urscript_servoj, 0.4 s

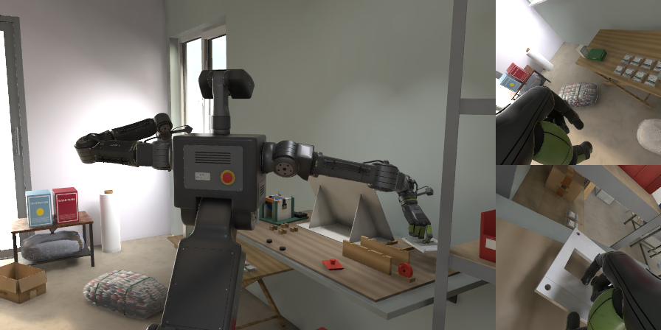R joints 33 78 -44 66 62 -105 139, 276 -681 76, 1 1 -100, -91 -42 -1, 26, tips 16 19 107, 16 75 108, 6 45 63, -10 43 56, -22 42 51. L joints 86 88 -56 144 78 -97 71, 330 327 309, 0 1 -100, -94 -34 -1, 9, tips 15 -29 124, 15 -64 125, 7 -44 74, -10 -40 66, -22 -39 60. Torso joints 421. Base. Camera -1323 -425 571, 96 24 -14, 24 -97 0
servoj([0.5702, 1.3682, -0.7599, 1.1568, 1.0756, -1.8257, 2.4266]) # right
rq_move(187) # right
set_thumb([0.016, 0.019, 0.107]) # right
set_index([0.016, 0.075, 0.108]) # right
set_middle([0.006, 0.045, 0.063]) # right
set_ring([-0.010, 0.043, 0.056]) # right
set_little([-0.022, 0.042, 0.051]) # right
servoj([1.5005, 1.5380, -0.9801, 2.5081, 1.3577, -1.6984, 1.2347]) # left
rq_move(230) # left
set_thumb([0.015, -0.029, 0.124]) # left
set_index([0.015, -0.064, 0.125]) # left
set_middle([0.007, -0.044, 0.074]) # left
set_ring([-0.010, -0.040, 0.066]) # left
set_little([-0.022, -0.039, 0.060]) # left
set_torso([0.421])
set_base([0.000, 0.000, 0.0000])

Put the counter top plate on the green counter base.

servoj([0.7348, 1.3907, -0.9787, 1.1502, 1.1362, -1.7936, 2.4394]) # right
rq_move(228) # right
set_thumb([0.018, 0.038, 0.101]) # right
set_index([0.019, 0.056, 0.100]) # right
set_little([-0.021, 0.041, 0.052]) # right
servoj([1.4980, 1.5405, -0.9822, 2.5095, 1.3549, -1.6940, 1.2349]) # left
set_thumb([0.015, -0.030, 0.124]) # left
set_little([-0.022, -0.040, 0.059]) # left
set_torso([0.423])
set_base([0.000, 0.000, -0.0002])
